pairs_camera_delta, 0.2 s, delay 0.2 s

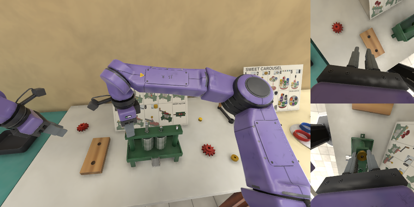R -97 97 449, 0 80 60, -39 -56 73, 29. L -359 102 455, 26 48 84, 83 33 -45, 22. Base. Camera 538, 0 -80 -60

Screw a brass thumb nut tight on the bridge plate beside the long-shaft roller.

R: position x=+0 y=+1 z=-1 rotation rx=+0.0 ry=+45.7 rz=+34.6 grip=-29 | L: position x=+0 y=+0 z=+0 | base forward=+0 left=+0 turn_left=+0.0
